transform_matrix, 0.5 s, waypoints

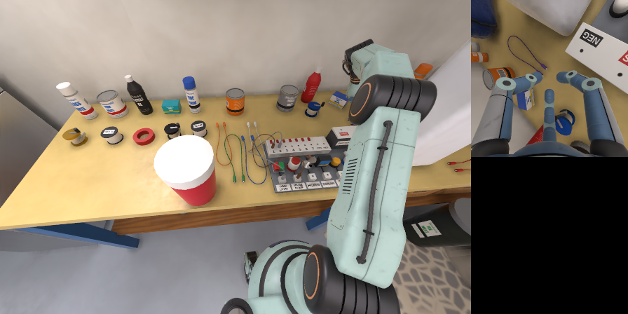R 597 -418 189, -2 -57 -82, 2 82 -57, 28, tips 0 -22 147, 19 11 146, -19 11 147. Base. Head -5 55. Camera 40 204 639, 57 -5 -82, -9 -100 0
matrix: -1.000 0.021 -0.021 0.597 0.029 0.820 -0.571 -0.418 0.005 -0.572 -0.821 0.189; gripper: 0.028; thumb: 0.000 -0.022 0.147; index: 0.019 0.011 0.146; middle: -0.019 0.011 0.147
base: 0.000 0.000 0.000
head: -0.086 0.958

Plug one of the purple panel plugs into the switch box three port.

matrix: -1.000 0.021 -0.022 0.598 0.030 0.821 -0.570 -0.418 0.006 -0.571 -0.821 0.189; middle: -0.020 0.011 0.146
base: 0.028 -0.038 0.003
